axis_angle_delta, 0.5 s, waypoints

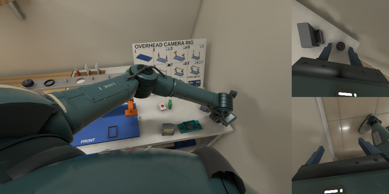R 137 -355 430, 0 -1 -100, -66 75 -1, 110. L 538 -156 816, 41 -29 -87, -57 -82 1, 53. Base. Head 26 49. Camera 100 34 1328, 60 29 -75, 44 -90 0

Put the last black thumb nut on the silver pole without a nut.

right position: 0.0 0.0 0.0; rotation: 0.48 0.23 -0.85 0.1
left position: 0.6 -0.6 -1.7; rotation: 0.00 0.00 -1.00 0.5
base: 0.0 0.0 0.0
